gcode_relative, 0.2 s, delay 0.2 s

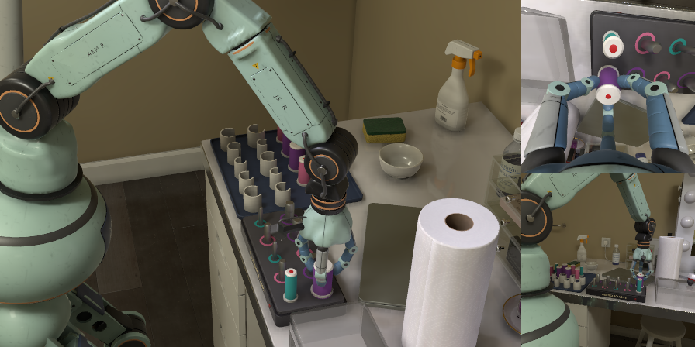R 435 -266 89, -1 0 -100, 40 92 0, 30, tips 0 -22 146, 20 11 146, -20 11 146. Base. Camera 88 -1325 1101, 17 79 -58, 98 -22 0

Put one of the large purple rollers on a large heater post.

G91 G1 X0.0 Y0.0 Z0.0 A0.0 B0.0 C0.0 S14.1
